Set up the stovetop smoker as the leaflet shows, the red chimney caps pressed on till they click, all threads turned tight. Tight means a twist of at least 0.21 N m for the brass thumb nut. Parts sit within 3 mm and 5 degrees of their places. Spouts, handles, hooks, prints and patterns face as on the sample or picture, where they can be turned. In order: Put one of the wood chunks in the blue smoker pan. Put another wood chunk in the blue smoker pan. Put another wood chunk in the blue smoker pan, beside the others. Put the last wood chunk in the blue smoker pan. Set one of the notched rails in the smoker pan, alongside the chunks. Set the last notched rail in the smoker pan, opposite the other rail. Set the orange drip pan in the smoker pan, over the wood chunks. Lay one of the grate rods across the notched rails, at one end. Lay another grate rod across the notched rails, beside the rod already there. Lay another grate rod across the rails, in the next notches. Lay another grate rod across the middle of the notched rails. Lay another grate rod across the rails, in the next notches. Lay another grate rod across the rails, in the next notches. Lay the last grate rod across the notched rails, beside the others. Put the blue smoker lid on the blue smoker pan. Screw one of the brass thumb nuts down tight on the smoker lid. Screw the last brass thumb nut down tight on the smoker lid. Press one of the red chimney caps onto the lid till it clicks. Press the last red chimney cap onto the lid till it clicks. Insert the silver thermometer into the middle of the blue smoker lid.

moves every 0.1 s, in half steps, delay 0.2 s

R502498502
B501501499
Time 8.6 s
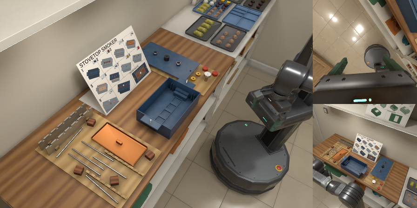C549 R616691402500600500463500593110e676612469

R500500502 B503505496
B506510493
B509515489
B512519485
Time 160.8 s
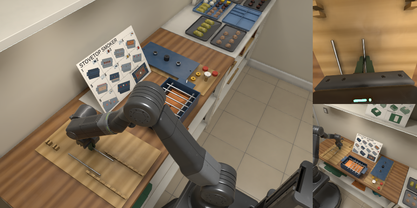C549 R442758401500600500552500585007e500637366

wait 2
R502480498
R507462504
R527448518
R550446533
R570448546
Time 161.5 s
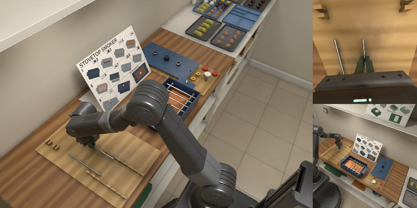C549 R442754402499600500552500585007e502635366

R582456555500502500500
R588462558
R588464558500502498500
R588466558500502498500
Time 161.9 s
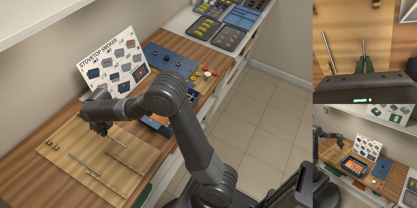C549 R455744411499600500552501585007e514627368

R588466558
R588464558500502500500
R587464560
R587466560
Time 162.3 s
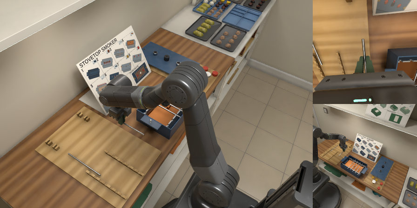C549 R477736425499600500554501584007e526621372

R588466558500502498500
R588466558
R588470558
R584490555502502500500
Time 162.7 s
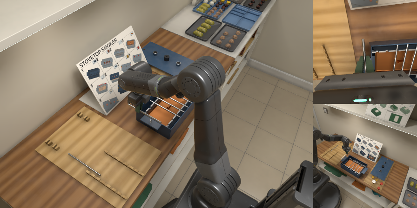C549 R493730437499600499554501584007e537618375

R575512549
R550536533
R523546515
R506540501500500498500
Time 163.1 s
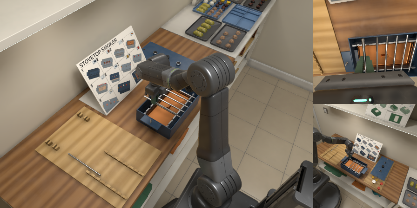C549 R511727449499600500555501583007e544617379

R502526498
R500512498
hold
hold
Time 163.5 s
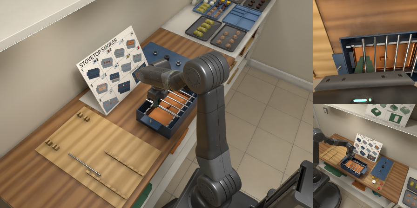C549 R514736451499600500555500583007e542620384

hold
hold
hold
R499498496
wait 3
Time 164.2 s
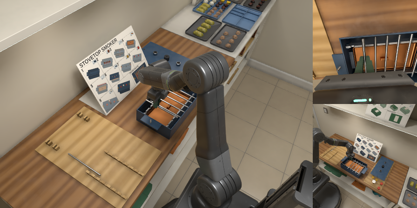C549 R514737451499600500556500583007e542620384

R500510498
R500524498
R500536498
R502536498
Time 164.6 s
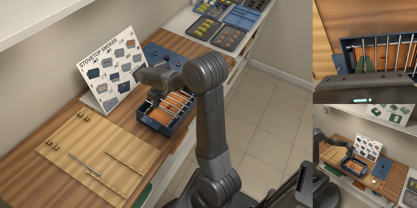C549 R514737451499600500556500583007e541620384

R502530498
R500520498500500500510
R501510496
hold
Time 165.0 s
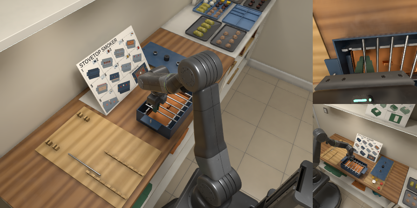C549 R514746451499600500556500583007e539623388

hold
hold
hold
R500480498500500500507
R497460495
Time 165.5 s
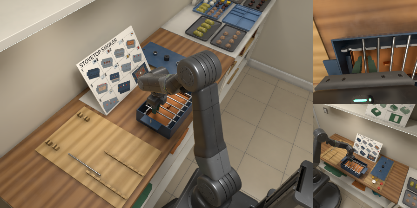C549 R514747451500600500555500583017e538623389

R483444484
R462438469
R437456449
R422480434
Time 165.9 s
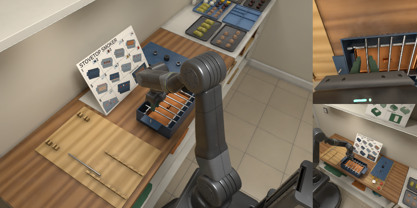C549 R511738449500600500556501583024e540621385

R413498428500498500500
R413504428
R413508428
R413508428
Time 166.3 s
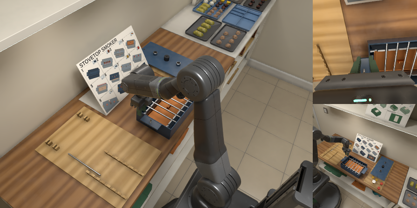C549 R496734437500600500555500583024e537618376

R413508428
R413508430
R413508430500498502500
R413508430
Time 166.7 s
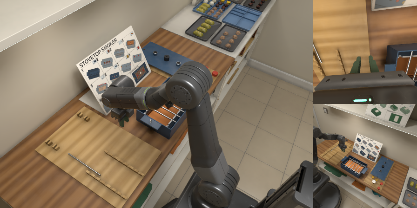C549 R475736420500600500555500584024e529620370

R413508428
R413508428
R413508430
R415508430500498500500
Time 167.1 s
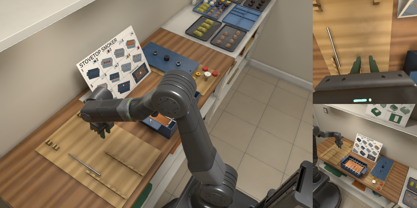C549 R456738405500600500554500584024e519623364

R419512431
R424516436
R443526453
R463532472
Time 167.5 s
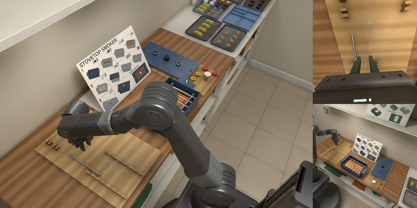C549 R439740391500600501553499585024e508629358

R484530488
R497524497
hold
R504502501
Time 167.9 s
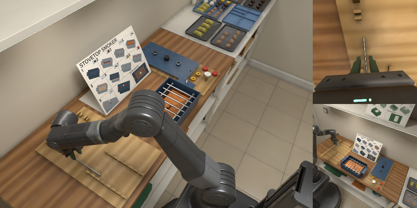C549 R430747384500600500553499585024e500634356

R504498501
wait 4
R503500503
hold
hold
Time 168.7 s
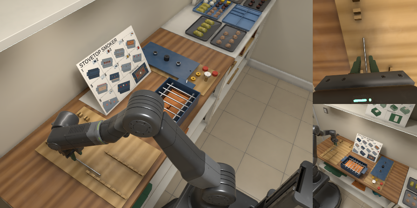C549 R430748384500600500553500585024e499635356

hold
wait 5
R502512498
R502526498498498500500
R502534498
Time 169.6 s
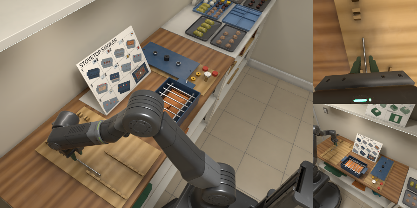C549 R430748385500600500553500585024e499635356

R502534500500500502500
R502528500
R502520500
hold
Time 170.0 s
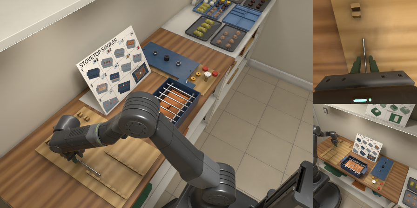C549 R430755384500600499553500585024e496638357

hold
R502498500500500500476
hold
hold
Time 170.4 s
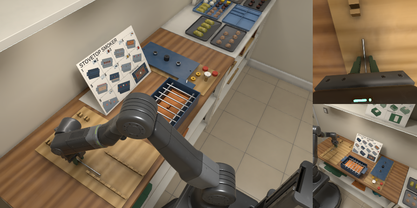C549 R430758384500600500553501585024e495639357

hold
hold
hold
hold
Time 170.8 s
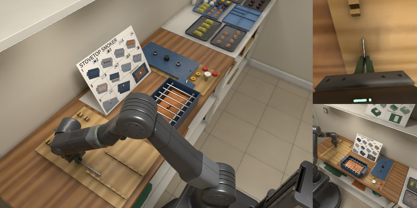C549 R430758384500600500553500585007e495639357

hold
R504482501
R507466504
R525452516
R546450533
R565454549
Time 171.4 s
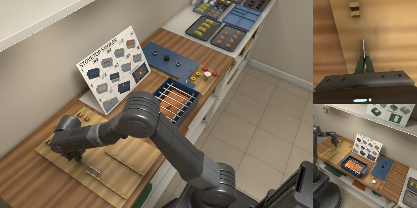C549 R431754385500600500553500585007e497637357

R576464555
R581470559500502500500
R583474561
R585474562
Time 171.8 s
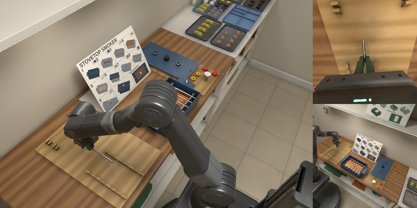C549 R445745395499600499553501585007e508629360

R585474562
R585474560500502498500
R583474559
R581474561
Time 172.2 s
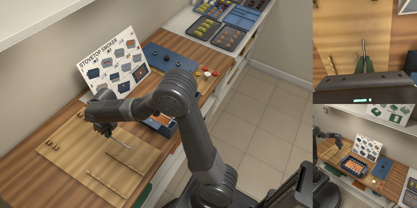C549 R461740407499600499554501584007e520623365

R583474561
R583474561
R583474559
R583474559500502498500
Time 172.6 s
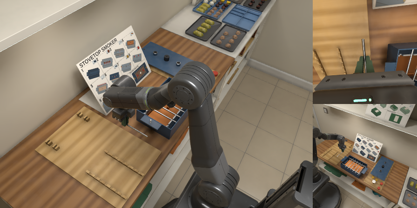C549 R481734422499600499554501584007e530619369

R583476559
R579486558
R572498553
R551516538
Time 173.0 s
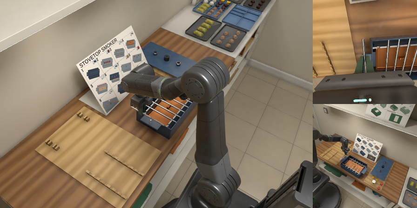C549 R496730433500600499555501584007e539617372

R530530521502502500500
R513530507
R504522501
R500510498
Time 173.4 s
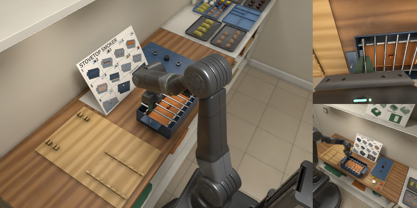C549 R508734443500600500556501583007e542617377

hold
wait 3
R501500496
R499500496
hold
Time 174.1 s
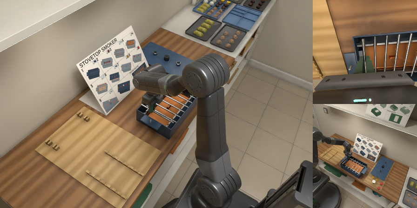C549 R508736443500600500556500583007e541618379

hold
hold
R502510498
R502524498
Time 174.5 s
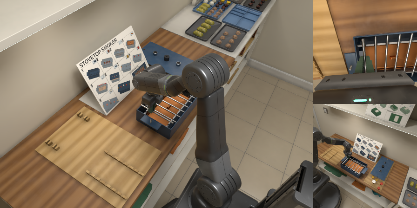C549 R508736442500600500556500583007e540618379

R502536498
R500538498
R500530498
R500520498500500500510
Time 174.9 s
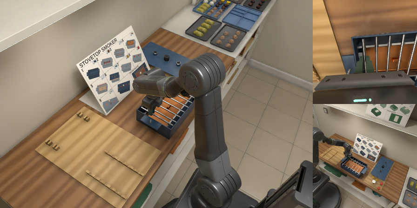C549 R508741442500600500556500583007e539620381

R500510498
hold
hold
hold
